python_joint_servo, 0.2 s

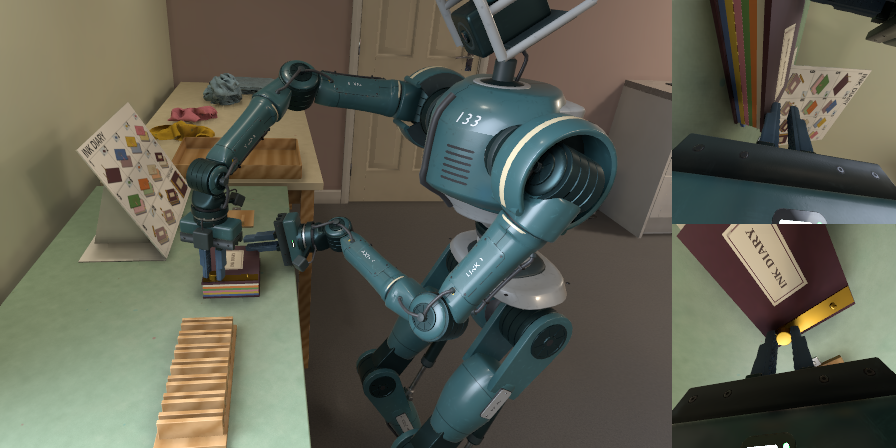R joints 100 9 -128 64 -63 63 165, 559 -79 55, 0 -1 -100, -87 49 -1, 19. L joints 24 -7 -69 84 -45 -52 -22, 472 -187 56, 90 -38 -23, 21 -8 97, 11. Torso joints 396. Base. Camera 572 801 604, -26 -86 -45, -96 26 5
right.servo_j([1.741, 0.150, -2.235, 1.123, -1.104, 1.096, 2.879])
right.gripper.move(0.019)
left.servo_j([0.423, -0.119, -1.203, 1.466, -0.794, -0.910, -0.382])
left.gripper.move(0.011)
torso.move(0.396)
base.move(0.000, 0.000, 0.000)

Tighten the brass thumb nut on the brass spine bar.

right.servo_j([1.741, 0.143, -2.239, 1.112, -1.097, 1.098, 2.926])
right.gripper.move(0.009)
left.servo_j([0.422, -0.118, -1.202, 1.460, -0.782, -0.910, -0.384])
left.gripper.move(0.012)
